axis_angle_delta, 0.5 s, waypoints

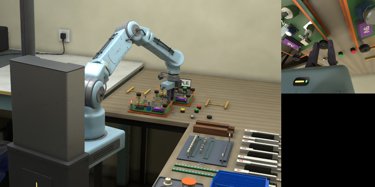R 694 -55 63, 0 0 -100, 99 -11 0, 23. Base. Camera -1336 -1071 775, 82 49 -30, 52 -85 4

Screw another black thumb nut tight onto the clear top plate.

position: -0.1 -0.3 0.0; rotation: 0.00 0.00 -1.00 11.1; gripper: 0.0
base: 0.0 0.0 0.0
